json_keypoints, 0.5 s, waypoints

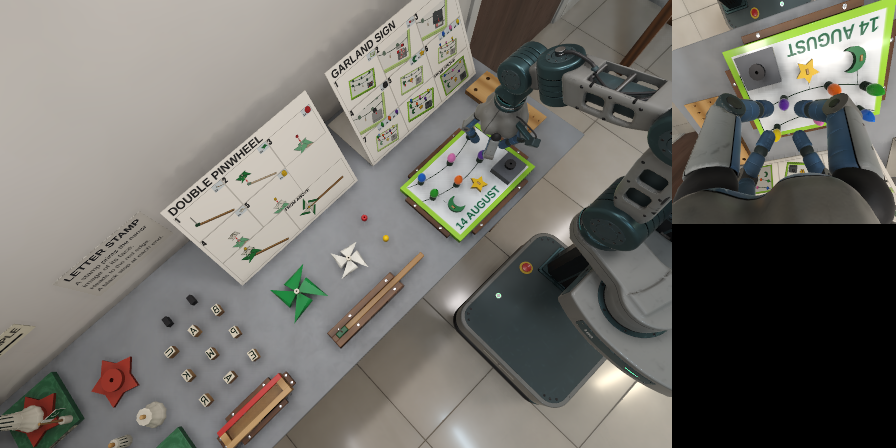R 10 -474 125, 0 -1 -100, 51 -86 0, 44, tips 0 -32 157, 31 0 157, 0 31 157, -31 0 157. Base. Camera 561 -276 1040, -14 -31 -94, -74 67 -11
{"arm": {"points": [10.4, -473.1, 244.8, -6.2, -446.4, 124.6, 26.4, -501.1, 124.9], "thumb": [0.0, -31.5, 157.4], "index": [31.5, 0.0, 157.1], "middle": [0.0, 31.2, 157.4], "ring": [-31.3, 0.0, 157.5]}, "base": [0.0, 0.0, 0.000]}

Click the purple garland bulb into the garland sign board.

{"arm": {"points": [9.0, -408.0, 299.1, -7.6, -380.6, 179.1, 25.1, -435.6, 179.1], "thumb": [0.0, -31.9, 157.2], "index": [32.1, 0.0, 157.0], "middle": [0.0, 31.8, 157.3], "ring": [-31.6, 0.0, 157.5]}}
